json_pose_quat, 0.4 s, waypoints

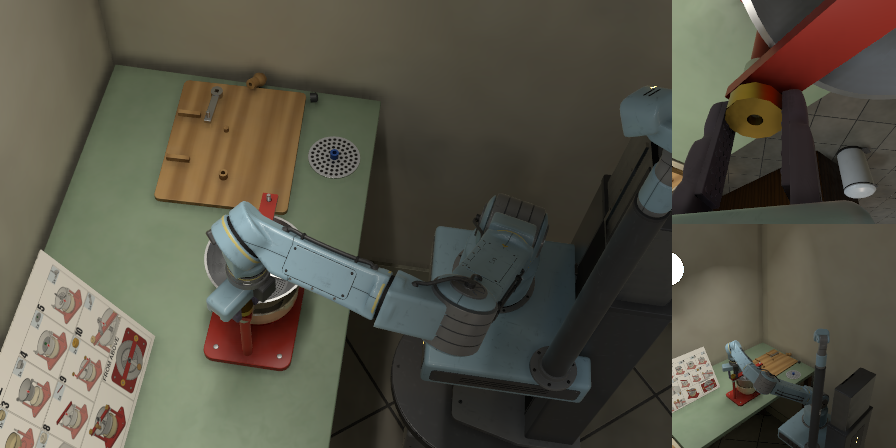R 498 262 193, -1 0 -100, -51 -86 0, 30. Base. Camera 324 932 1473, 4 -55 -84, -99 -13 4
{"arm": {"position": [0.498, 0.262, 0.193], "rotation": [0.002, -0.964, 0.265, 0.003], "gripper": 0.030}, "base": [0.000, 0.000, 0.000]}

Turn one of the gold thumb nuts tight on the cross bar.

{"arm": {"position": [0.495, 0.264, 0.193], "rotation": [-0.002, -0.924, 0.382, -0.001], "gripper": 0.000}}
